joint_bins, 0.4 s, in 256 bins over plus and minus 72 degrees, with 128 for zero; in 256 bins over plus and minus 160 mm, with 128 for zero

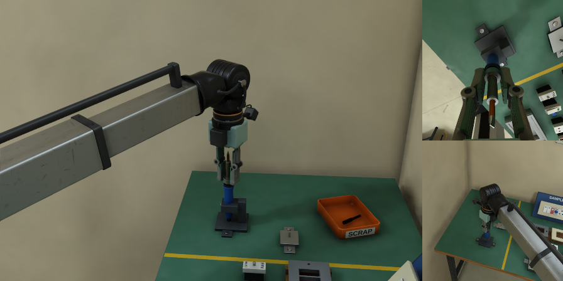R joints 40 96 194 194 0 -97 167, 692 -545 931, 0 0 -100, -47 -88 0, 21. Torso joints 573. Camera -247 -640 1459, 90 13 -42, 13 -99 -3

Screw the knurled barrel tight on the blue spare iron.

128 128 128 128 128 128 128 90 128
